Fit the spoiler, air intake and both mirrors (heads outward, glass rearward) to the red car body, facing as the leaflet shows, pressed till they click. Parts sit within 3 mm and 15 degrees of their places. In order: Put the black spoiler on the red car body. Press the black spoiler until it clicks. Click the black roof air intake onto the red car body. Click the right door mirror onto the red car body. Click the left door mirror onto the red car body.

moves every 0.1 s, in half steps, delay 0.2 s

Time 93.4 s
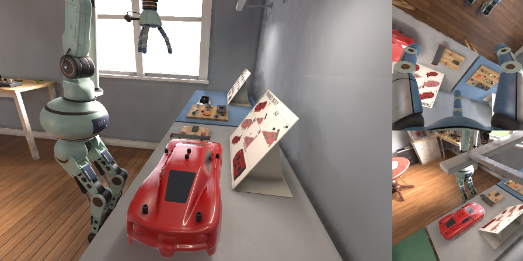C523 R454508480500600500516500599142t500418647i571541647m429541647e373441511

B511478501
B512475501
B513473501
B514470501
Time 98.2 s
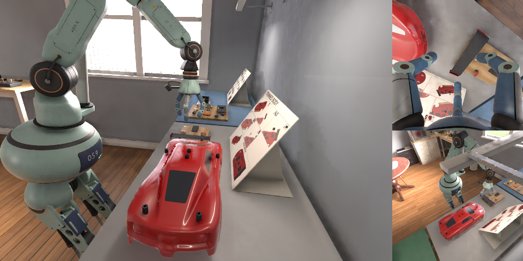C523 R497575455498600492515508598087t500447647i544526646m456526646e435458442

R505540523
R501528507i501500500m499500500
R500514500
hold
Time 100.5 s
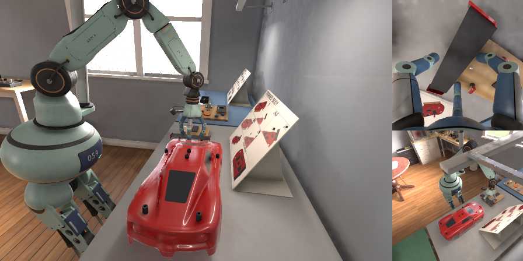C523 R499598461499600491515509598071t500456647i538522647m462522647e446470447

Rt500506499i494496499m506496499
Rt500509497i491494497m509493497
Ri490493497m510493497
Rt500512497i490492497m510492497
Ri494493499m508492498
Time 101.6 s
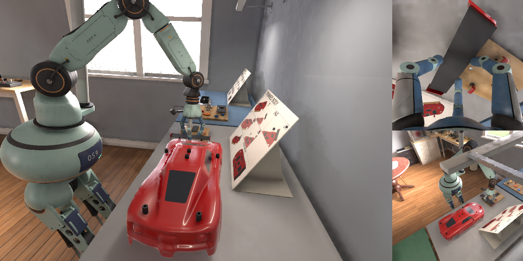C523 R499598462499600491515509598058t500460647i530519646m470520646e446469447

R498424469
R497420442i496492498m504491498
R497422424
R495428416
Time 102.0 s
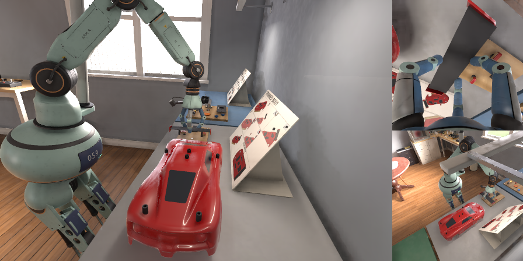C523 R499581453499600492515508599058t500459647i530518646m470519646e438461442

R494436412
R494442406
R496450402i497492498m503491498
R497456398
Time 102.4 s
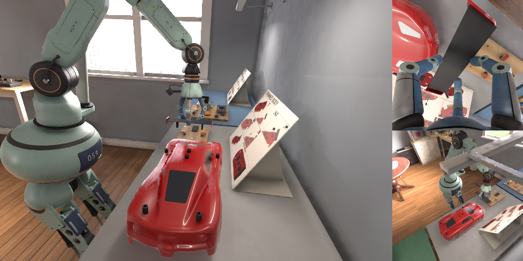C523 R498569436499600492515508599058t500459647i530518646m470519646e429453433

R496462397
R496466397
R493466397i492495498m509494498
R495466395
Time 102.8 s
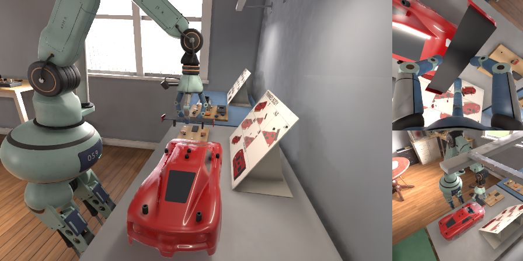C523 R497560414499600492515508599058t500459647i530518646m469518646e424450425

R495468395
R496474394497500500500
R496482394i495492498m504494498
R495486389
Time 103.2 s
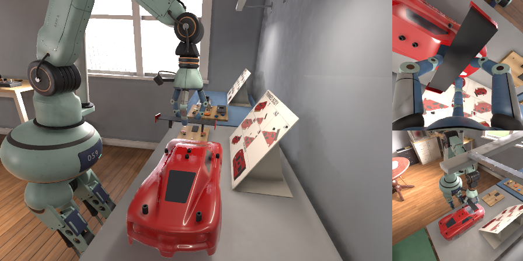C523 R496553388500600492515508599055t500460647i528520646m473519646e423450418

R493494391499500501500
R493500391
R495502392
R496502391497500500500
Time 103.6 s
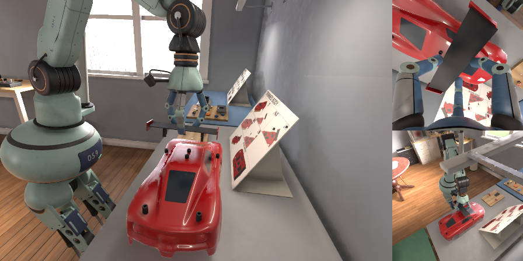C523 R495552364499600492515508599055t500460647i528519646m473519646e425453410

R496506391
R495508395
R496510402i495491498
R495512416
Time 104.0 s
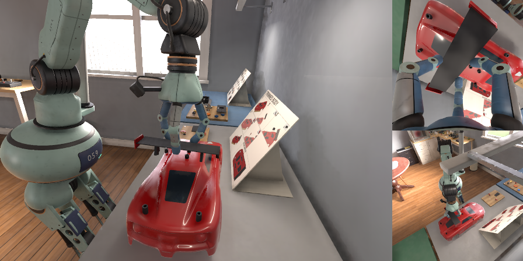C523 R494553340499600492515508599055t500460647i528519646m473519646e429460398

R497520450
R499524479i494494498m505494498
R500516497
hold
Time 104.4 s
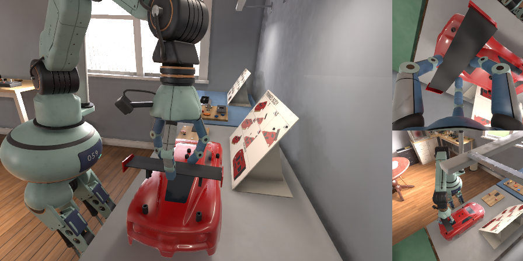C523 R493557331499600492515508599055t500460647i528519646m473519646e432465391

hold
hold
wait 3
R499502484500498497500
R495506469502498496500
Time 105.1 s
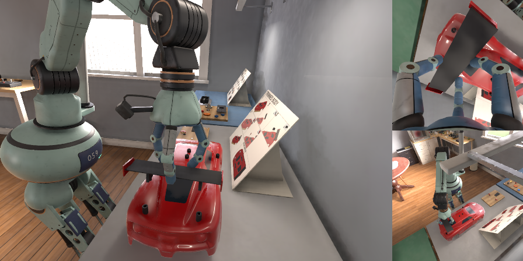C523 R493557331499600491515509599055t500460647i527520646m473519646e432465391

R494508462502498496500
R494510462502498496500
R497514467502498496500
R496520476
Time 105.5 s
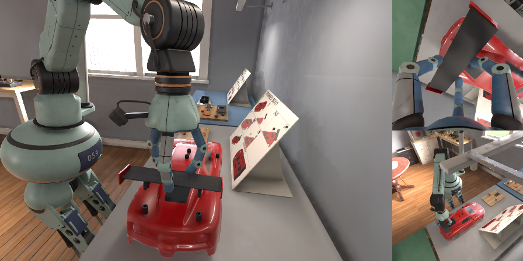C523 R492558324502600492513508599055t500460647i527520646m473519646e432468386

R499518484
R500516494499500499500
R500512500i495492498
R499510501
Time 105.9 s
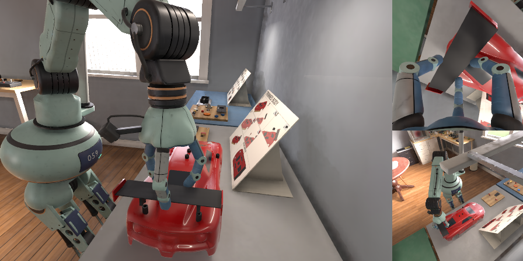C523 R492563320504600493513507599055t500460647i527520646m474519646e432470384

hold
R500502500
hold
hold
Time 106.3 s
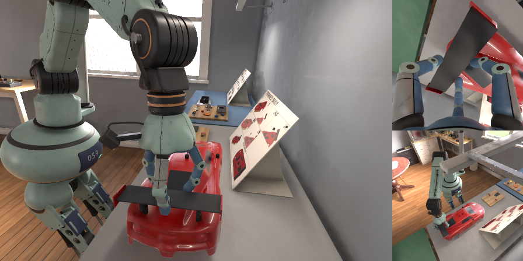C523 R492564320504600492513507599055t500460647i528520646m474519645e433471384

R500502500t500506499i497496499m502497499
R500504500t500501500i499500500m501500500
Rt500498500i502501500m498501500
Rt500496500i504502500m496502500
R500500500t500490499i512505500m486506500
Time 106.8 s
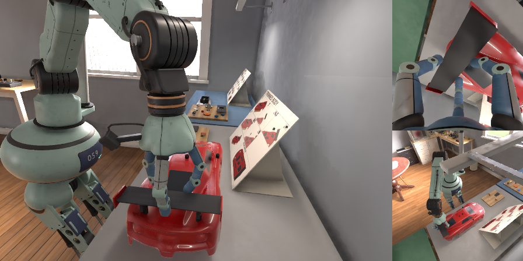C523 R492565320504600492513507599057t500458647i528521646m473520646e433471384

R500498500t500478499i525511500m475511500
R500484497t500484500i521509501m479509501
R500470494t500491500i513505500
R498476480i504501500
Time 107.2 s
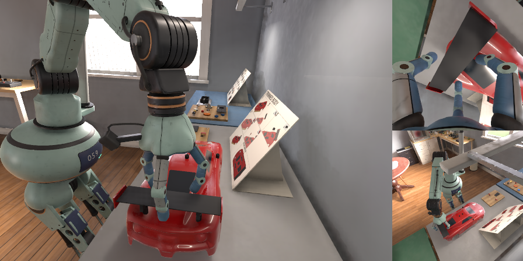C523 R492563320504600492513507599097t500440647i547529647m453528646e432470384

R495492466t500501500
R495504463i501500500
R497510470
R498514483
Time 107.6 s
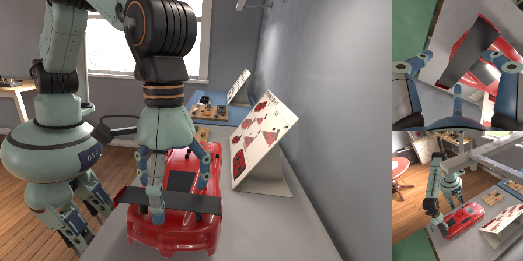C523 R491561313504600493513507599103t500440647i551530647m449530647e432473381

R499514496
R500516500
R501520499i500499501
R501524499
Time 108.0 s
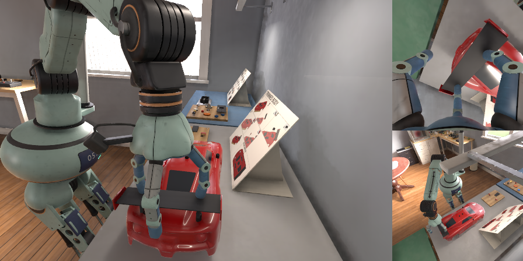C523 R491562312504600493513507599104t500440647i552531646m448530647e433475379

R501526499
R500526497i501499502
R500524497i501499502
R500516497
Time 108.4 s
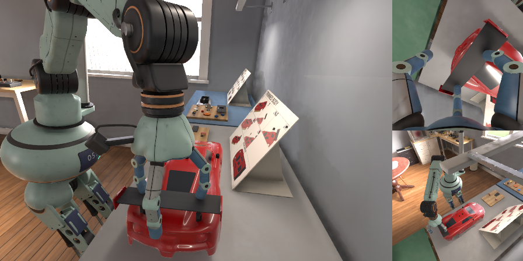C523 R491562312502600494513506599104t500440647i551530645m448530646e433476378

R500508497
R500500497i502499502
R500494497i502499502
R500494500
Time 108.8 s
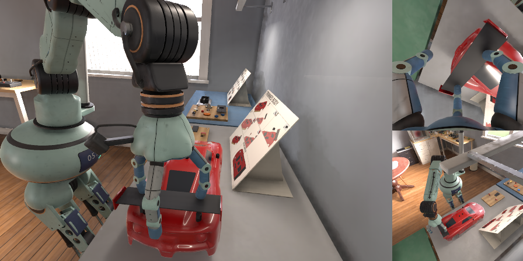C523 R491562312503600493513506599104t500440647i552530647m448530647e433475378

hold
Ri499500499
hold
R501502499
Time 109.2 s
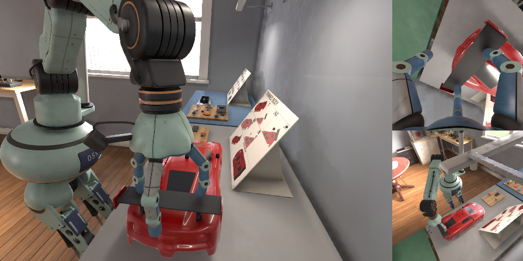C523 R491561312504600492513507599104t500440647i553529648m448530647e432474379

R500510500
R500518500
R500522500i499500500
R500528500
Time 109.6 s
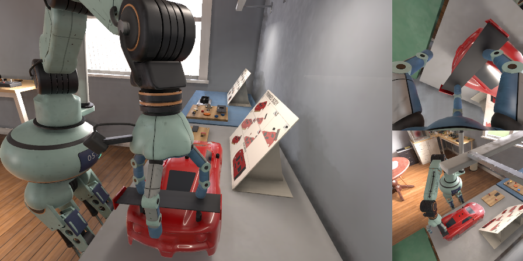C523 R491562312504600493513507599104t500440647i552529646m448530647e433474379

R501532499
R500534497i500502502
R500534497i500502503
R502532496i500503503
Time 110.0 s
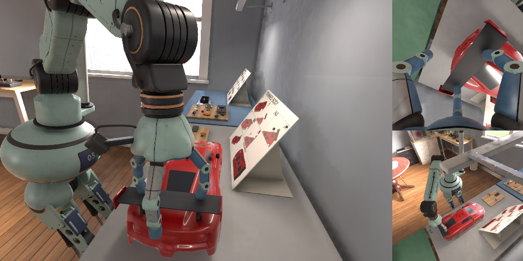C523 R491562312503600494513506599104t500440647i551528644m447530646e433476378

R502522496i501503504
R503510497m503501501
R501500499i501503503
R501494499i501503502
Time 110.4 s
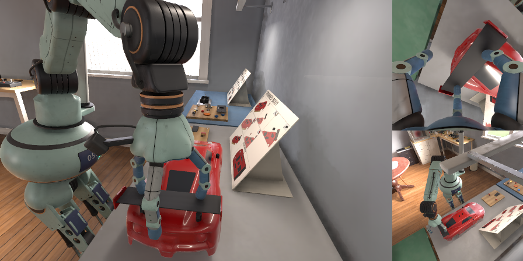C523 R491562312502600494513505599104t500440647i551529646m447530646e433476378

Ri501503501
R500498500m500499500
Ri500499499m499499500
hold
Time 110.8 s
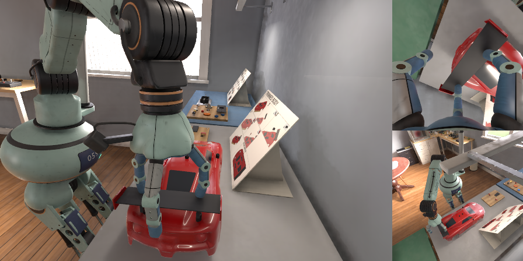C523 R491561312504600493513507599104t500440647i553532648m449531647e433474379

Ri499498498
hold
hold
hold
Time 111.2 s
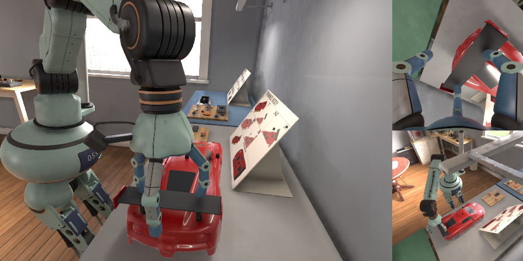C523 R491561312504600492513507599103t500440647i552530647m449530647e432474379

R502502496510502505500
R502504496517504509500
R502508496513502507500
R500506497
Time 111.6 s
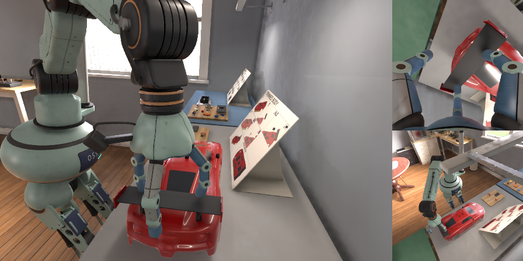C523 R491561312501600499514501599103t500440647i552530646m449530647e434479376

R499508501
R499512501
R500516500
R500520500
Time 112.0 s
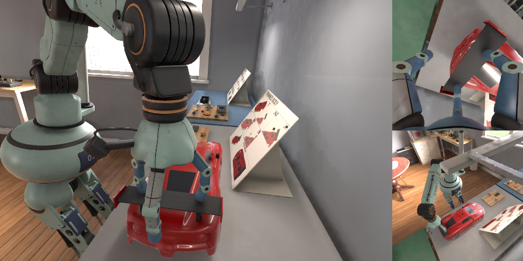C523 R491562312500600500514500599103t500440647i552530646m448529647e435480375

R500524500m500501500
R501528499i501500501
hold
R500526500i500500502
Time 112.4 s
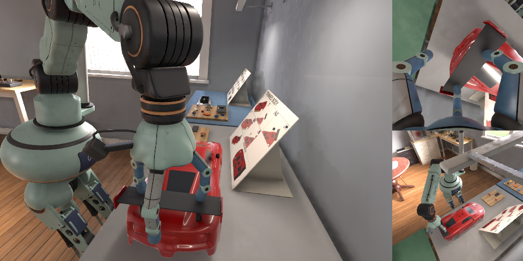C523 R491563312500600501514499599104t500440647i552530645m448530646e435481374

hold
hold
Ri501501502
Ri501501502m500502502
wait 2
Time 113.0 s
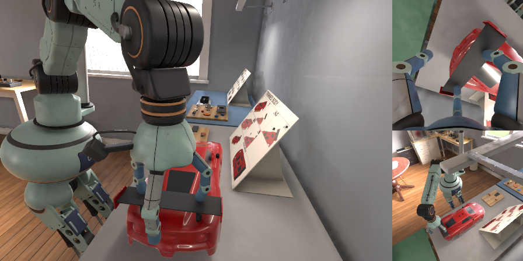C523 R491563312500600502514498599103t500440647i551530646m448530646e435481374

R503518500i502501502
R503508500
R503498500
R501490501m500502501
R500490500i501501499m500501500
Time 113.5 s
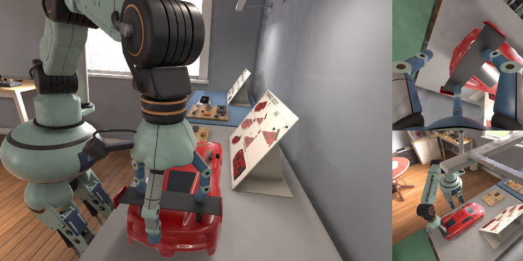C523 R491562312500600502514498599104t500440647i552530648m448531647e435481374

Ri499500498m500499499
hold
hold
R501476513500502500500t500506500i496497500m504497500
R503456533500506500500t500512500i490493500m510494500
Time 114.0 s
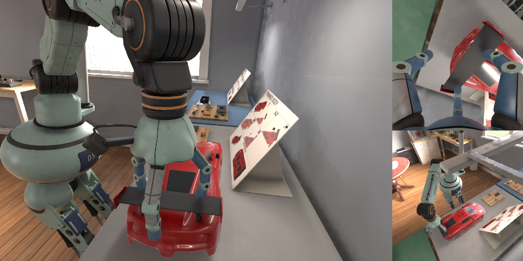C523 R491561311500600501514500599104t500440647i552530647m448530647e435480375

R505464572500510500500i489493500m510494500
R507486606500516500500t500507500i490494500m510494500
R509498623500518500500t500504500i489494500m510494500
R510502628501520501500t500503500i496498500m505497500
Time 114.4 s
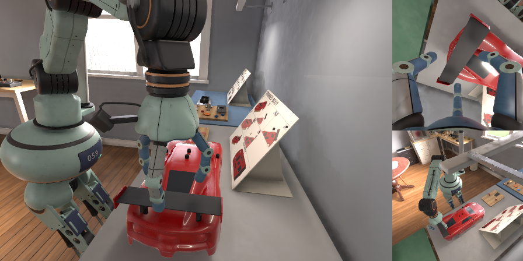C523 R492555323500600500520500598083t500451647i543524647m457525647e432469385

R510506625501520501500t500505500i496498500m504497500
R510510625501520499500t500505500i497499500m503498500
R509510626501520499500t500505500m503498500
R509510629503520500500t500502500i499500500m501500500
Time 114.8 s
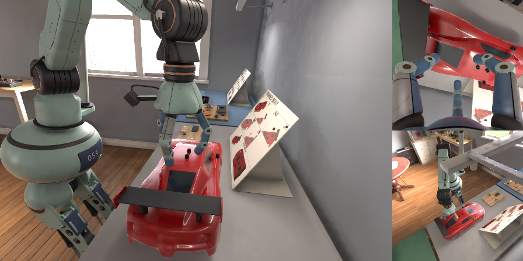C523 R494555350500600500534500594070t500455647i536521647m463521647e429458400

R509512623503518500500t500509498i489493497m512494497
R511516625501518501500t500501500i499499500m502499500
R511520625501520501500t500510498i488493497m512493497
R511526625501520499500t500498501i505503501m495503501
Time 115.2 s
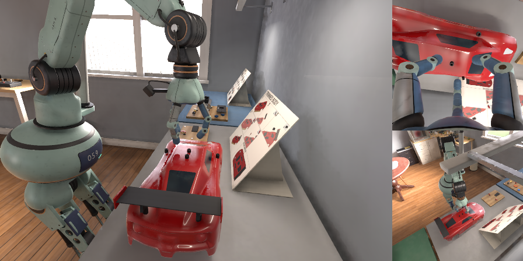C523 R496558381500600500549500587053t500463646i529517645m471517646e427453412

R509530621501520499500
R509534623503520500500
R511536625503520500500
R511534619501520499500
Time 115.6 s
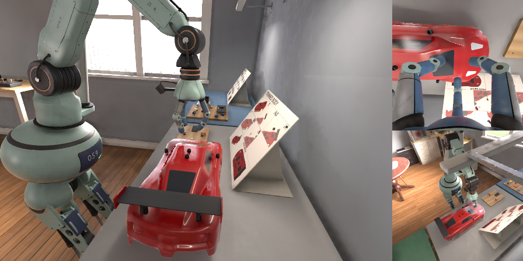C523 R498564405500600499561501579058t500462646i532519646m468519646e428452422

R509534621501520499500
R509536621503520500500
R511536622503520500500
R511534622501520499500
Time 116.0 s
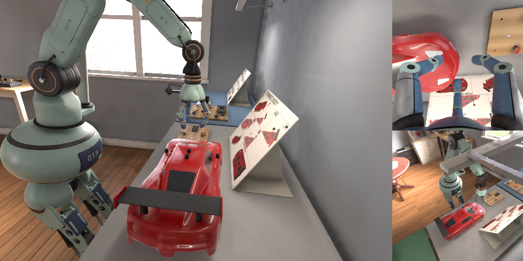C523 R500573435500600499574501568062t500461647i534520646m466520646e432455431

R511534622501520499500
R511536625503520500500
R512534621503518500500
R511536622501520499500
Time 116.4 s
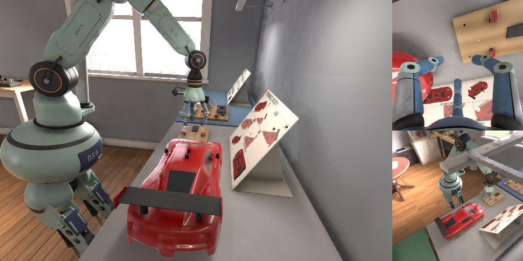C523 R502580461500600499583501556062t500461647i534520646m466520647e438461442

R509536623501520499500
R509534621503518500500
R510532609503516500500
R509530588501514499500
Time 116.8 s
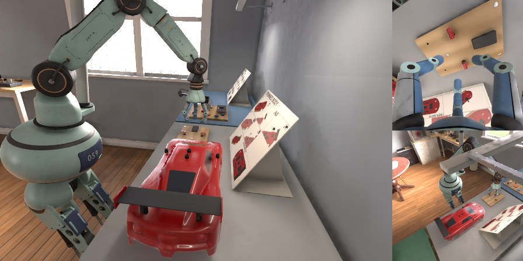C523 R504587485500600499589501545062t500461647i534520646m466520647e444470456

R504530551501510499500
R501528518
R501516501
hold
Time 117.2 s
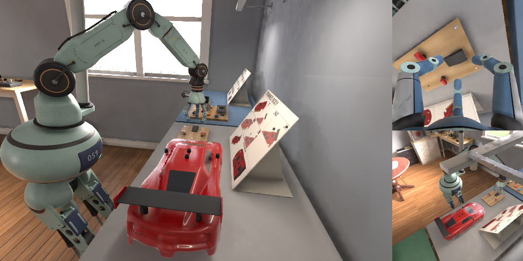C523 R505594501500600499593501537062t500461647i534520646m466520647e447478464

hold
hold
hold
hold
hold
